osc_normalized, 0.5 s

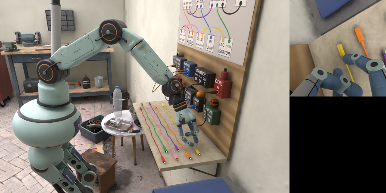R 621 -312 44, 37 -42 -83, -54 63 -56, 28, tips 0 28 102, 16 9 146, -17 10 146. Base. Camera 329 -1035 547, 9 92 -37, 100 -9 1

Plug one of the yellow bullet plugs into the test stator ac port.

[0.032, -0.056, -0.105, -0.013, -0.010, 0.027, 0.60, 0.000, 0.000, 0.000, 0.000, 0.000, 0.000, 0.000, 0.000, 0.000, 0.000, 0.000, 0.000]
